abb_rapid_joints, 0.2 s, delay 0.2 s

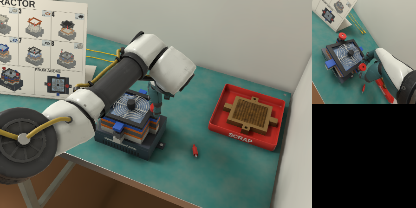R joints 12 55 78 77 -66 -42, 450 -525 145, 0 0 -100, 88 47 0, 28, tips 15 26 124, 23 68 125, 6 68 125, -10 40 66, -21 39 60. Torso joints 451. Base. Camera -126 -735 733, 68 25 -69, 39 -92 6
MoveAbsJ [11.6,54.6,78.3,76.6,-66.0,-42.0], vmax, fine, tool0;
g_MoveTo 27.5;
Set_thumb [15.2,25.5,124.3];
Set_index [23.3,68.3,125.2];
Set_middle [6.5,67.8,124.7];
Set_ring [-9.8,40.2,65.7];
Set_little [-21.4,39.3,59.6];
Set_torso [450.7];
Set_base [0.0,0.0,0.0];

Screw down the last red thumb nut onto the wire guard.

MoveAbsJ [24.0,50.4,65.0,78.9,-81.5,-66.6], vmax, fine, tool0;
g_MoveTo 23.5;
Set_thumb [15.2,30.5,124.3];
Set_index [23.3,69.7,125.2];
Set_middle [6.5,66.9,124.8];
Set_ring [-9.8,40.2,66.0];
Set_little [-21.0,39.4,59.2];
Set_base [-0.1,0.0,0.0];
